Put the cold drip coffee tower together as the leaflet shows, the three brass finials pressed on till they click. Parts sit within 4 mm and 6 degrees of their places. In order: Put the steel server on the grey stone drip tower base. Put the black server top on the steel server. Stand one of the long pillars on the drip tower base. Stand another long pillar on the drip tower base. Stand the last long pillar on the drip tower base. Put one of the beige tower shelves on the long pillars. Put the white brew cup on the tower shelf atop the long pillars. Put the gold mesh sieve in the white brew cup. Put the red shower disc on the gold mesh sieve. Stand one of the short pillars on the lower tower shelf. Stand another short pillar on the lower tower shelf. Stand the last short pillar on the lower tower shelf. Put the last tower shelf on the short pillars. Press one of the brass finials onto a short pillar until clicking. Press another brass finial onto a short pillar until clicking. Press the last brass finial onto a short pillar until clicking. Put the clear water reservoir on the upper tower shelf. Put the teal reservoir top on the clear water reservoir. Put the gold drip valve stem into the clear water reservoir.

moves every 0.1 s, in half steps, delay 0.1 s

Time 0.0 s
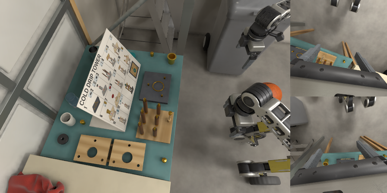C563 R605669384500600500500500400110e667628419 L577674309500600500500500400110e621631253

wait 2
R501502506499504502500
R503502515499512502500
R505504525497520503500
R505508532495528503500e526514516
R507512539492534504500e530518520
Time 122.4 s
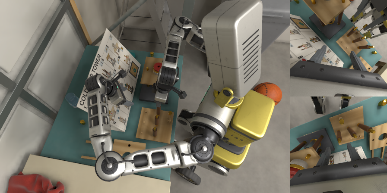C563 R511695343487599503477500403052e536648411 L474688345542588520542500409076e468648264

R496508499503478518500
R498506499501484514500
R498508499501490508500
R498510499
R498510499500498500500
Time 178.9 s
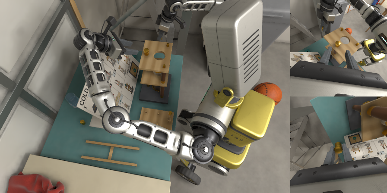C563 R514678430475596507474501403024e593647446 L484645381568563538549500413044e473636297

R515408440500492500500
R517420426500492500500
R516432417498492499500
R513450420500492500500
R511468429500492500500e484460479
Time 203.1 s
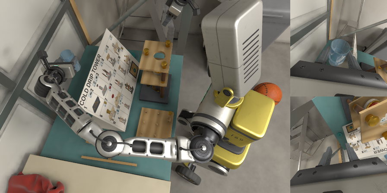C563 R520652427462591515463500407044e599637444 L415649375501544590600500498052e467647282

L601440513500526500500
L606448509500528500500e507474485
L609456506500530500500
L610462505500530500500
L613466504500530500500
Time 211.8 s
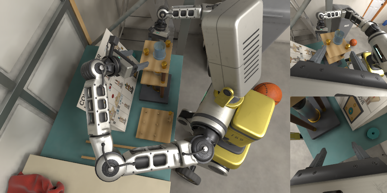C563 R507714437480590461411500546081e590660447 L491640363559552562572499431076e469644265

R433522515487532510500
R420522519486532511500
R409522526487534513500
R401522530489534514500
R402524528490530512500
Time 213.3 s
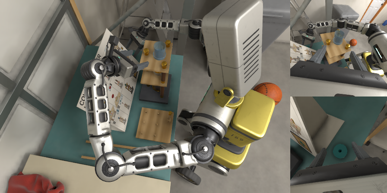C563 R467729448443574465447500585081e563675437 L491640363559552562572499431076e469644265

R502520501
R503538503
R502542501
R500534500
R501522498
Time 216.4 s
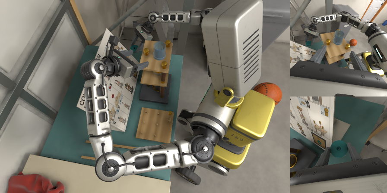C563 R477712441443575465447499585054e579665445 L491640363559552562572499431076e469644266

R530416447498486499500
R513408449500480500500
R500402453500476500500e478458492
R487400456498474499500
R481400456498472499500
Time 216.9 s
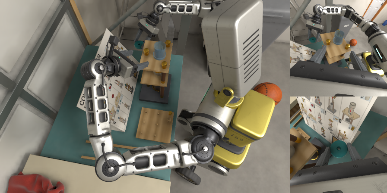C563 R484688427449575458436499576054e584655446 L491640363559552562572499431076e469644266

R484402453499470502500
R494404451499468502500
R509408448500466500500
R524410442500464500500
R538418438500464500500
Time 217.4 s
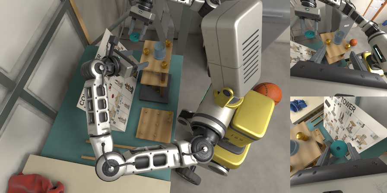C563 R482662414463574444416500555054e570644440 L491640363559552562572499431076e469644266

R552426437500464500500
R562434437500464500500e503468490
R569440435500464500500e506470492
R570448436498464499500e505478494
R569458440498464499500
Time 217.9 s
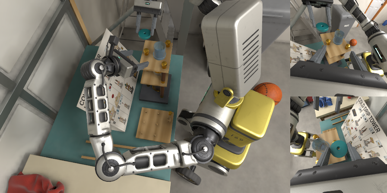C563 R497642397484575435403499523054e569636436 L491640363559552562572499431076e469644266

R558474452498466499500
R545488464500472500500
R525504479500480500500
R513514490498486499500
R505520497
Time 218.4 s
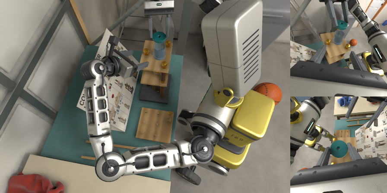C563 R511636385502575433400499496054e569634436 L491640363559552562572499431076e469644266

R500520500
R499516502
R500512500
hold
hold
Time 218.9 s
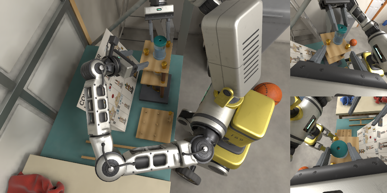C563 R511641384505574433400500493054e569637437 L491640363559552562572499431076e469644266

hold
R500502500
R500508500
R498512499503500500500
R498512499
R500510500500500500500
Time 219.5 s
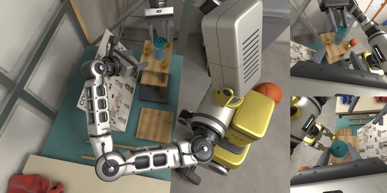C563 R511643384505575434400500493054e569637437 L491640363559552562572499431076e469644266

R502510501
R500510500
R500512500
R500512500
R500510500
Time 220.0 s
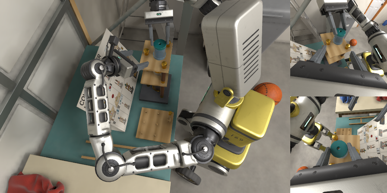C563 R511646384505575434400500493054e570639438 L491640363559552562572499431076e469644266

hold
hold
R500502500500500500517
hold
hold
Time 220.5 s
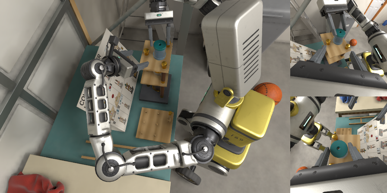C563 R511647384505574433400500493071e570640438 L491640363559552562572499431076e469644266

hold
hold
R500490500
R500474500
R501468498502496501500e495476488
R503472497504492501500
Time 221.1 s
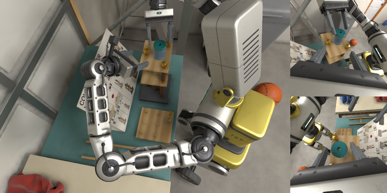C563 R511643384505575434400500492071e569638438 L491640363559552562572499431076e469644266

R509478489507486501500
R516482477512478502500
R527494460517472504500
R534510445519468505500
R540526435519466505500
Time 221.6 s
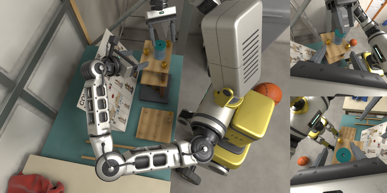C563 R516639378515582444404499473071e565632433 L491640363559552562572499431076e469644266

R543536429518466507473
R540542429516466508500e480486481
R533544434518466510500
R524546442517466511500
R515546450515466510500
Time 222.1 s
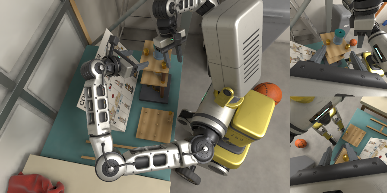C563 R526650359523591466417500444044e559629427 L491640363559552562572499431076e469644266

R507544459512466510500
R499544466511466512500
R493544471510466513500
R489544476510466513500
R484544482510466513500
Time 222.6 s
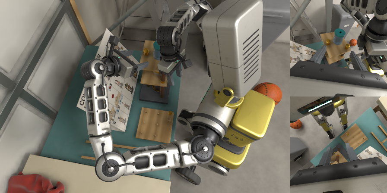C563 R527662349520597484440500420044e550629419 L491640363559552562572499431076e469644266

R479544485509466515500e478506477
R475544487507466516500
R473542488507464516500
R474540491506464515500
R474540491503466515500
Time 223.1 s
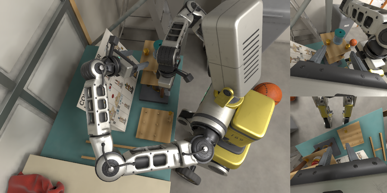C563 R520674345509600497470500405044e543632413 L491640363559552562572499431076e469644266

R476538491502466517500
R480536489502464517500
R483532489502464517500
R486530489500466518500
R490530487499466517500
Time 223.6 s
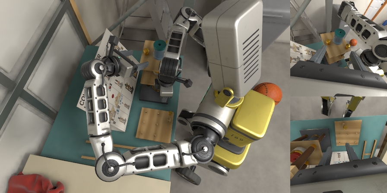C563 R515684342494600500503500400044e539637411 L491640363559552562572499431076e469644266

R493528486497466516500
R497524487497466516500
R503520487495466516500e506512515
R509518486493466515500
R514516486493464515500
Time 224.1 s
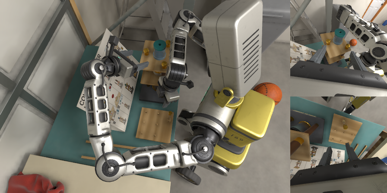C563 R514691339480598492535500406044e539642413 L491640363559552562572499431076e469644266

R518512484492464516500
R518510484490466515500
R521512484491466514500
R521514484490466512500
R521516484488466511500
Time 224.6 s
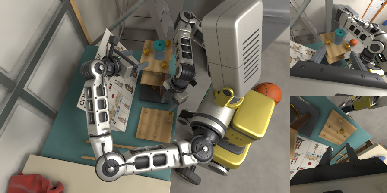C563 R519695334471593476564500423044e541648418 L491640363559552562572499431076e469644266

R519518487488468511500
R516520490490472510500
R512518492492478506500
R505518494493486505500
R503516497496492502500
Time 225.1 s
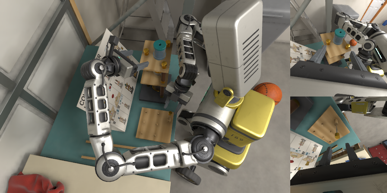C563 R523699331471587461582501442044e545657424 L491640363559552562572499431076e469644266

R500514500
R500512500
R500508500500500500500
hold
hold
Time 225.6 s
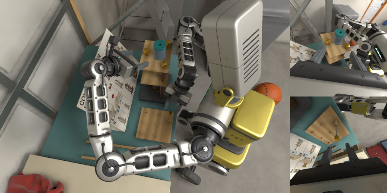C563 R523703331472587459583500444044e545660425 L491640363559552562572499431076e469644266

R500516500494500501500
R500532503492500501500
R502540504493500502500
R502536501
R501522498
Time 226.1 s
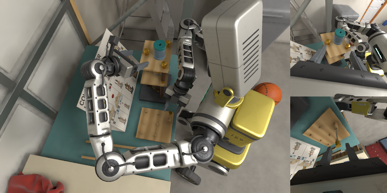C563 R524709332471584455583498444044e548666428 L491640363559552562572499431076e469644266

hold
hold
R499500502500500500460
R499500502500500500460
R500500500500500500468
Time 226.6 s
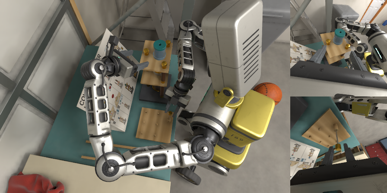C563 R523711331471584455583499444019e548668428 L491640363559552562572499431076e469644266

hold
hold
hold
R500482500
R499460502
R499432502
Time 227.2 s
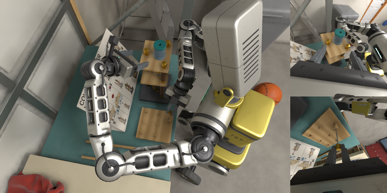C563 R523708331471584455583499444016e548667428 L491640363559552562572499431076e469644266

R499410504500502500500
R501396514500504500500
R504394527500508500500
R504398542501512498500
R504404555501514498500
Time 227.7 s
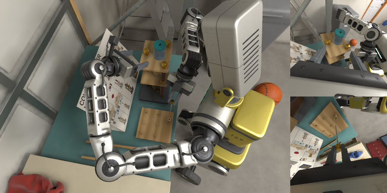C563 R524683336469584456580499440016e550652429 L491640363559552562572499431076e469644266

R507410568501518498500e560456531
R506414575501522498500
R507414573503526500500
R508412569503530500500
R508406563501534498500
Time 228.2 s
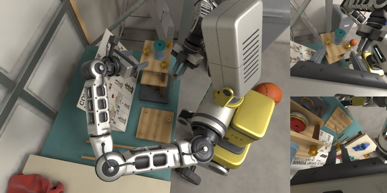C563 R526658354462585465567499426016e566641437 L491640363559552562572499431076e469644266

R507402558501536498500e544446497
R498400556501538498500e536442488
R487400554503538500500
R473404552503536500500
R460408552501536498500
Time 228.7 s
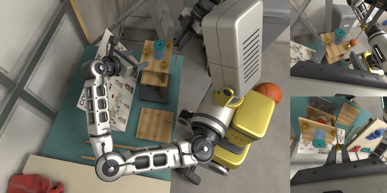C563 R526631370453586480538500408016e576627435 L491640363559552562572499431076e469644266

R450414552500534500500e504448464
R444422550502530501500e507446459
R449440543502526501500e505456463
R457464537502524501500e506466471
R471492526502518501500e507484488
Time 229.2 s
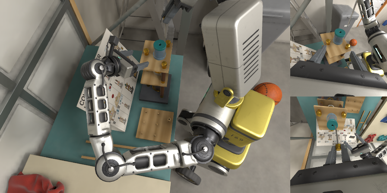C563 R513610383450587494511499401016e576613425 L491640363559552562572499431076e469644266

R485512516502510501500e506500502
R492522506
R496524502500502500500
R500518500
R500510500
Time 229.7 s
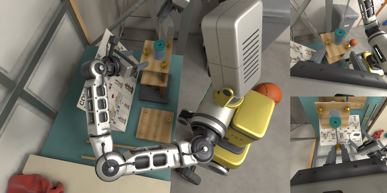C563 R510614385450586498504500400016e577613425 L491640363559552562572499431076e469644266

R500504500
R500502500
hold
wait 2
R501504498
R504510498498500499500
